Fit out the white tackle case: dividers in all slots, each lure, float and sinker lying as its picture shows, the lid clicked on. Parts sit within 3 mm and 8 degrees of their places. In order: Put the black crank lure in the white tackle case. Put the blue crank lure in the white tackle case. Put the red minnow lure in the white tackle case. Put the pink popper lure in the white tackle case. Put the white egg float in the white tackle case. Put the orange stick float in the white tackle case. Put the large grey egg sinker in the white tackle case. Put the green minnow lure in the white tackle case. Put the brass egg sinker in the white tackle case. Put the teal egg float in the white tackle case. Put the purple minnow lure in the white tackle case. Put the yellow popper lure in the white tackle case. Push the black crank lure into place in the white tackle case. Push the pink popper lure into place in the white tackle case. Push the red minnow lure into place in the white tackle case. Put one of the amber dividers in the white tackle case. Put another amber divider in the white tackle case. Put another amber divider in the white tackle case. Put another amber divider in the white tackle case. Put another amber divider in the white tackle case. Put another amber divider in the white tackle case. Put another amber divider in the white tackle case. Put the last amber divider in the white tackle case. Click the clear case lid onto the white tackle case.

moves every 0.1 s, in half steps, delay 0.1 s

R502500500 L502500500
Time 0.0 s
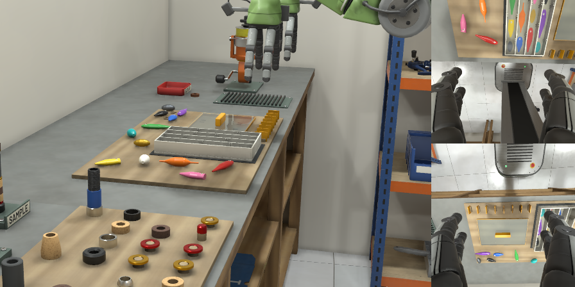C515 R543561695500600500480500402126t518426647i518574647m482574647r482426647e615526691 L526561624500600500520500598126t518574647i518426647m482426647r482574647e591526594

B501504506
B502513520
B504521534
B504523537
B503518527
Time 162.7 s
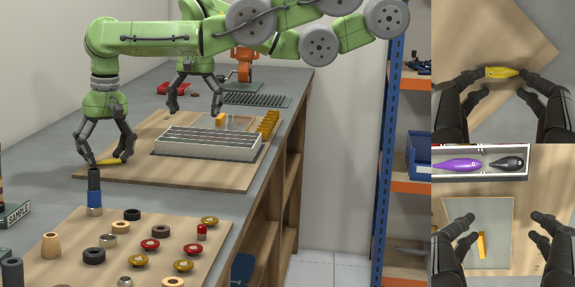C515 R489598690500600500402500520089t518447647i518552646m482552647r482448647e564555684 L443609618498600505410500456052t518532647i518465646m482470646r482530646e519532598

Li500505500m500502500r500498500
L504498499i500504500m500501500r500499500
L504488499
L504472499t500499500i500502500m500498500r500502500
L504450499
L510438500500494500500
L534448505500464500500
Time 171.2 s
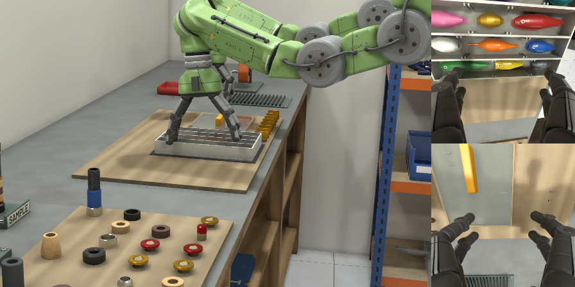C515 R497598729500600500402500520089t518447647i518552646m482552647r482448647e565555698 L496602631511599488597487480126t518574647i518426647m482426647r482574647e557553603

Re498500502 L507504497e502496498
L511500498
L509492498
L508484500i500501500
L515476505
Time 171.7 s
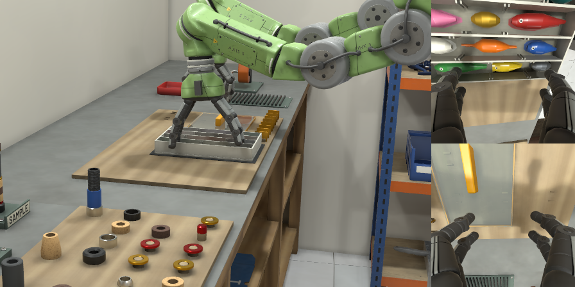C515 R497598729500600500402500520089t518447647i518552646m482552647r482448647e565555698 L498601631510599488597488480126t518574647i518426647m482426647r482574647e558552602

L530474511
L553482522
L567494529
L557506522
L536514514
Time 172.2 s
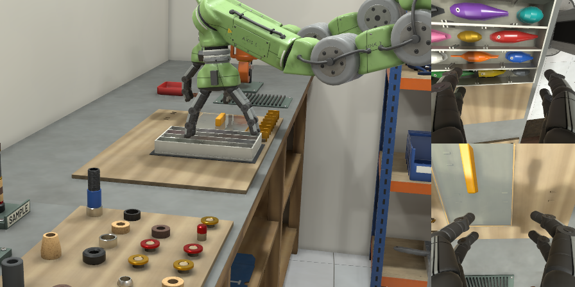C515 R497598729500600500402500520089t518447647i518552646m482552647r482448647e565555698 L510598637510599488597488480126t518574647i518427647m482426647r482574647e566552602

L517512506
L504506501
L500504498
L503506497
L505506497
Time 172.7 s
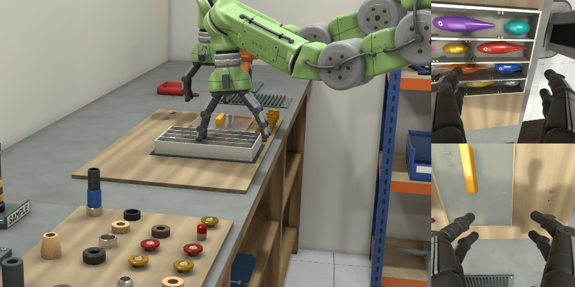C515 R497598729500600500402500520089t518447647i518552646m482552647r482448647e565555698 L512600638510599488597487480126t518574647i518427647m482426647r482574647e567554601

L507500495
L505494497
L503488495
L505482485
L512482474
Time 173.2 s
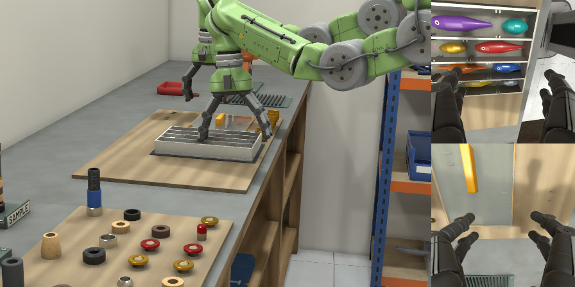C515 R497598729500600500402500520089t518447647i518552646m482552647r482448647e565555698 L513599637510599488597488480126t518574647i518426647m482426647r482574647e568553600

L519490457
L522502445
L517516459
L508524481
L501518494
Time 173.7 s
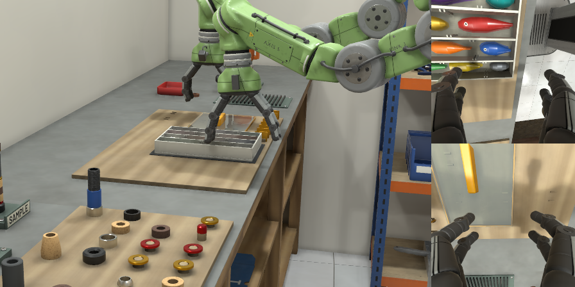C515 R497598728500600500402500520089t518447647i518552646m482552647r482448647e565555698 L517600628510599488597488480126t518574647i518426647m482426647r482574647e575555594

L500506500
L502504500
L504508499
L509504498
L511498496
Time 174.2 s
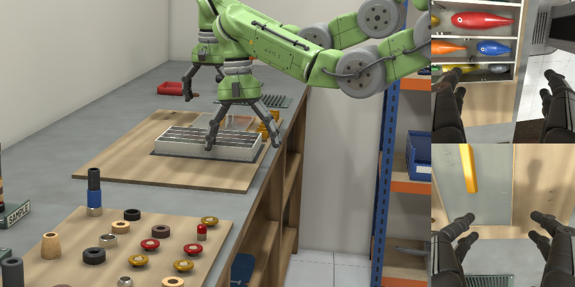C515 R497598729500600500402500520089t518447647i518552646m482552647r482448647e565555698 L518603627510599488597487480126t518574647i518426646m482426647r482574647e575556594

L507494495
L502486498
L493476505497500503500
L479470514496500509500
L453478531492502519500
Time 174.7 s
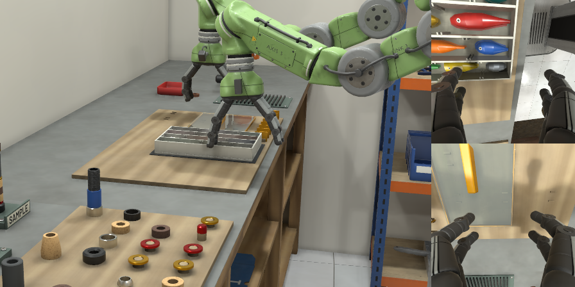C515 R497598729500600500402500520089t518447647i518552646m482552647r482448647e565555698 L517599628508599486597489480126t518574647i518426647m482426647r482574647e574554595

L431490547486502528500
L424496551485502532500
L429498546487502532500
L454510531493502523500
L481522514497502512500
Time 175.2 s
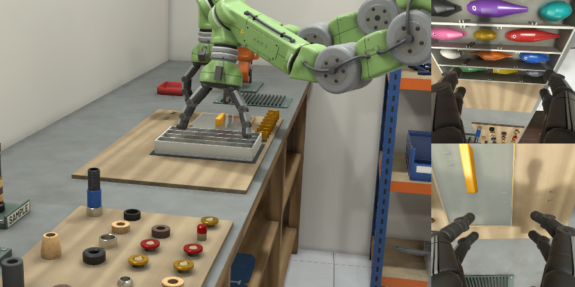C515 R497598729500600500402500520089t518447647i518552646m482552647r482448647e565555698 L498597639485595474597510479126t518574647i518426647m482426647r482574647e565557607

L496518501
L500506498
L500504498
L500508500
L498506502
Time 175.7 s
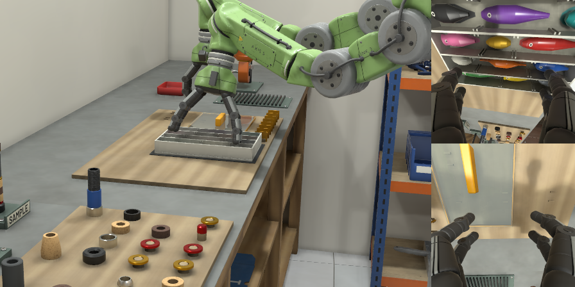C515 R497598729500600500402500520089t518447647i518552646m482552647r482448647e565555698 L496601640482595474597513478126t518574646i518426647m482426647r482574647e565559607

L495500503
L496496501
L498488500
L501476504500500500500
L505472513501500494500
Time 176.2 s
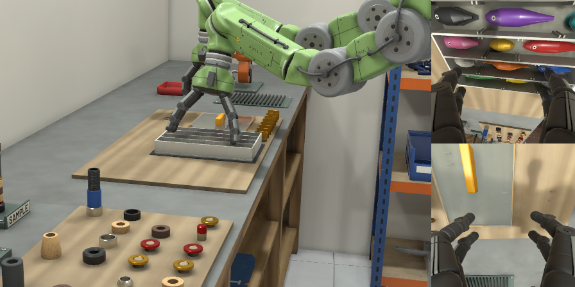C515 R497598729500600500402500520089t518447647i518552646m482552647r482448647e565555698 L495600641482595474597512478126t518574646i518426647m482426647r482574647e563557609

L507480536504498482500
L510494559504496472500
L510500570505496468500
L509504563504498470500
L506514540504498482500
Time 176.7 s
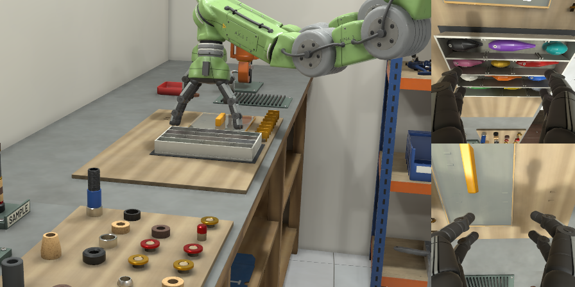C515 R497598729500600500402500520089t518447647i518552646m482552647r482448647e565555698 L497597655503597476598492481126t518574647i518426647m482426647r482574647e551546620

L505522515504498493500
L504514499
L503504495
L503504497
L502508498
